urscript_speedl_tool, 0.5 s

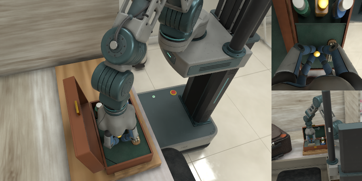R -26 600 304, 3 100 2, 90 -2 -44, 17, tips 0 -18 158, 18 0 157, 0 18 158, -18 0 157. Base. Camera 698, 4 78 63, 100 -5 0

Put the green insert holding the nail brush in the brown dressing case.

speedl(in_tool([0.000, 0.000, -0.001, 0.00, 0.00, 0.00]), a=5)
rq_move(203)
set_thumb([0.000, -0.021, 0.003])
set_index([0.022, 0.000, 0.004])
set_middle([0.000, 0.023, 0.004])
set_ring([-0.019, 0.000, 0.006])
set_base([0.000, 0.000, 0.000])
